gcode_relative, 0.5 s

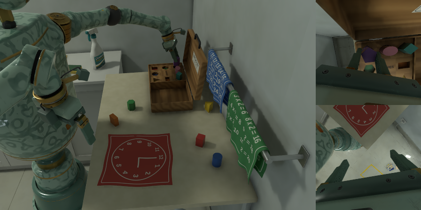R 320 -236 351, 6 17 -98, 94 -34 0, 110. L 468 679 102, 34 -2 -94, -6 -100 0, 35. Base. Camera 642 -685 805, -17 78 -60, 98 19 -4

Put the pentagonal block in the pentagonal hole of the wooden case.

T2 G91 G1 X0.1 Y0.1 Z-7.0 A0.0 B0.0 C0.0 S29.5
